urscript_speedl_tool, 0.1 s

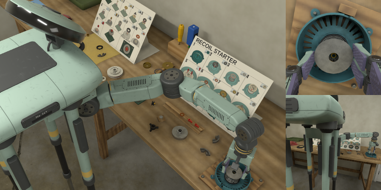R 353 1091 670, 0 100 0, -86 0 52, 60. Base. Camera 1163, 0 71 70, 100 0 0

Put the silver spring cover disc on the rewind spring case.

speedl(in_tool([0.000, 0.000, 0.000, 0.00, 0.00, 0.00]), a=5)
rq_move(135)
set_base([0.000, 0.000, 0.00])
